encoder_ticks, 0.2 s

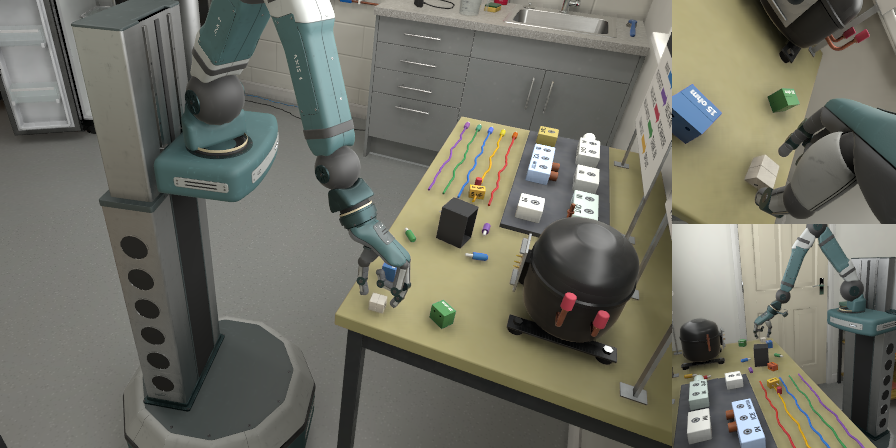R joints 35 24 134 -16 -19, 439 -257 33, -7 -19 -98, 94 -33 0, 26, tips 15 18 124, 15 75 125, 7 44 73. Torso joints 628. Base. Camera 443 -941 643, -11 82 -57, 98 17 5
2441,2325,3569,1860,1830,26,15,18,124,15,75,125,7,44,73,628,0,0,2048

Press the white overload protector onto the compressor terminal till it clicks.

2443,2347,3567,1840,1828,26,15,18,125,14,75,125,6,44,74,628,0,0,2048
